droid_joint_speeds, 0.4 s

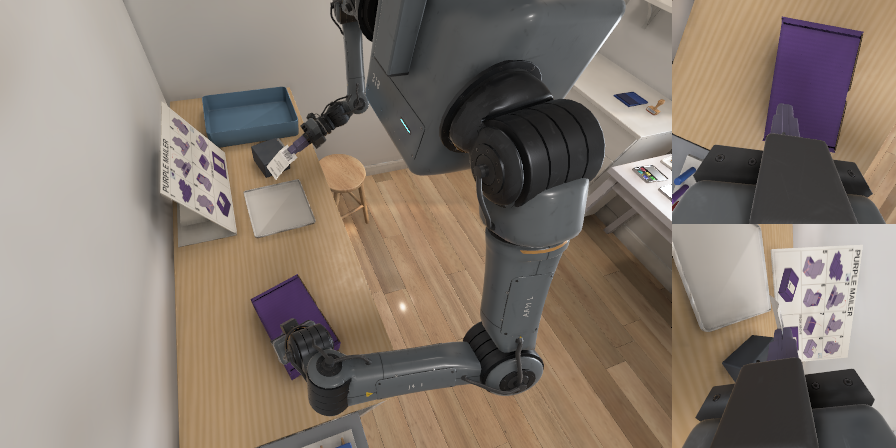R joints -30 69 -67 92 65 13 -31, 198 -421 157, 87 24 -42, 41 12 91, 0. L joints -10 29 -7 104 -68 -39 10, 350 207 142, 19 -40 -90, -96 -28 -8, 0. Torso joints 653. Base. Camera 344 437 930, -21 -54 -81, -95 29 6

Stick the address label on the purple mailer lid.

[0.13, -0.26, -0.04, 0.39, -0.19, -0.27, -0.60, 1.00, 0.00, 0.00, 0.00, 0.00, 0.00, 0.00, 0.00, 1.00, 0.000, 0.000, 0.000, 0.000]
